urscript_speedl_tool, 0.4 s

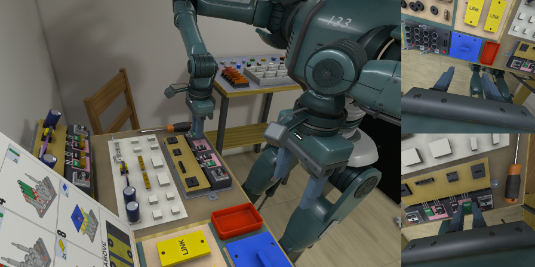R 18 458 687, 0 100 0, -34 0 94, 19. L 177 318 328, 0 100 0, -35 0 94, 62. Base. Camera 534, 4 56 83, 100 -6 0

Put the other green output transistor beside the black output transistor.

speedl(in_tool([-0.010, -0.007, 0.021, 0.00, 0.00, 0.00]), a=5) # right
rq_move(217) # right
speedl(in_tool([0.000, 0.000, 0.000, 0.00, 0.00, 0.00]), a=5) # left
rq_move(111) # left
set_base([0.000, 0.000, 0.000])
